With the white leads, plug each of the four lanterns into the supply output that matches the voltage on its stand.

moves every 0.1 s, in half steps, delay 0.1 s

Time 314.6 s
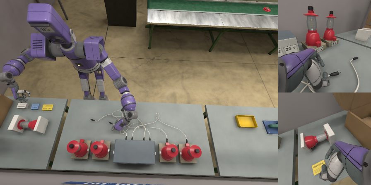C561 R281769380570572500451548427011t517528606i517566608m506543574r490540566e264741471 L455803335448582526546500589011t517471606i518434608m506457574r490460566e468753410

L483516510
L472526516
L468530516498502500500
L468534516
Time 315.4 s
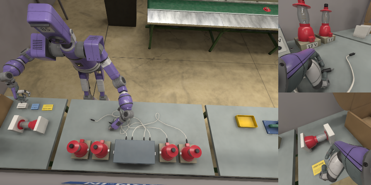C561 R281769380570572500451548427011t517528606i517566608m506543574r490540566e264741471 L446812340449582526546501589011t517471606i518434608m506457574r490460566e464759416

hold
Lr500500501
L500500500
hold
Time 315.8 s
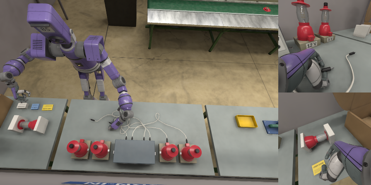C561 R281769380570572500451548427011t517528606i517566608m506543574r490540566e264741471 L446813340449582526546501589011t517471606i518434608m506457574r490460566e464760416

hold
Lt500498500i500503500
Lt500495500i500505500
Li500505500
Li501505500
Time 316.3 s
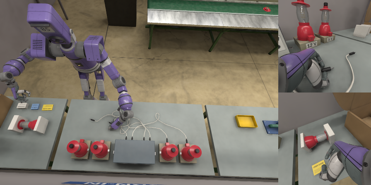C561 R281769380570572500451548427011t517528606i517566608m506543574r490540566e264741471 L446813340449582526546501589006t517469606i518438608m506457574r490460566e464760416

Li501505500
Lt501499500i501505500
Lt500499500i500503500
Lt500499499i500503498r500500499
